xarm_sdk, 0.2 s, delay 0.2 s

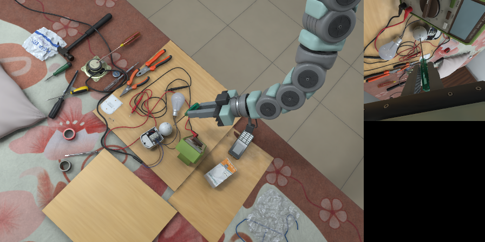R 295 123 187, 52 -57 -63, 84 45 30, 17. Base. Camera 601 297 1013, -29 -19 -94, -77 62 11
arm.set_servo_cartesian([295.1, 123.2, 186.8, 154.8, 45.6, 99.3])
arm.set_gripper_position(129)
base.move(0.0, 0.0, 0.0)

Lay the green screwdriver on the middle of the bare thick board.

arm.set_servo_cartesian([306.1, 126.5, 227.0, 149.9, 41.0, 95.5])
arm.set_gripper_position(11)
